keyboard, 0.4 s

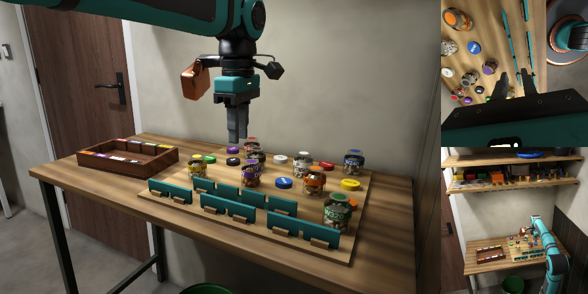R 33 163 569, 0 100 0, -52 0 -86, 28. Camera 331, -1 31 95, 100 2 0

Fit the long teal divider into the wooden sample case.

> d3 f55 s1
